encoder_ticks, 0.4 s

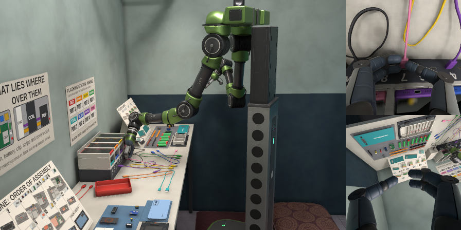R joints 56 3 131 27 -95 -136, 420 -454 346, 57 46 -68, -40 88 26, 19, tips 0 -19 130, 12 17 131, -12 18 130. L joints 0 20 62 -47 -90 -63, 587 327 37, 16 17 -97, -34 93 11, 6, tips 0 12 129, 12 -12 131, -12 -12 131. Torso joints 729. Base. Camera -521 1917 735, 44 -87 -23, -89 -45 -3
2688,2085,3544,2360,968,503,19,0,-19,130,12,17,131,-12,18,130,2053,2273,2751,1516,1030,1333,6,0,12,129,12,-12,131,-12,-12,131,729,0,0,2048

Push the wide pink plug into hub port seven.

2686,2085,3543,2358,969,504,19,0,-19,130,12,18,131,-12,18,130,2058,2297,2716,1515,1042,1339,0,0,-4,118,12,0,124,-12,2,123,729,0,0,2048
